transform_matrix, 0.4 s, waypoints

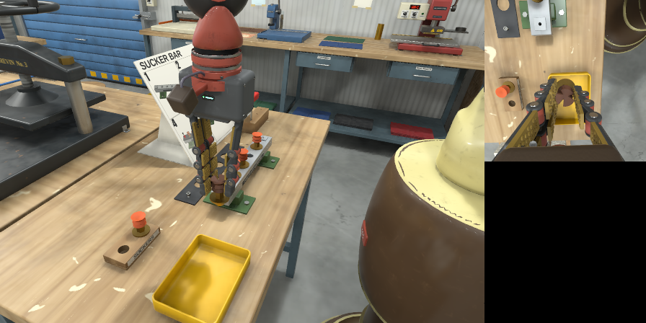R 491 179 164, 1 -1 -100, -99 15 -1, 24. Camera 368 554 445, 19 -83 -53, -97 -24 2
matrix: -0.154 -0.988 0.006 0.491 -0.988 0.154 -0.013 0.179 0.012 -0.008 -1.000 0.164; gripper: 0.024

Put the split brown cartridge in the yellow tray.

matrix: -0.154 -0.988 0.005 0.490 -0.988 0.154 -0.001 0.253 0.000 -0.006 -1.000 0.132; gripper: 0.015
